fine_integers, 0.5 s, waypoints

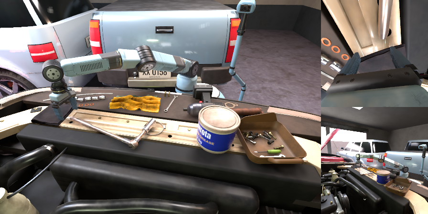R 1050 112 17, 3 3 -100, 78 62 4, 87. Camera 1042 972 562, -44 -68 -59, -84 55 -1
105031,11202,1740,13559,28165,557,8717

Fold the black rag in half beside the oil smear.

104995,11220,3879,13535,28160,572,9202
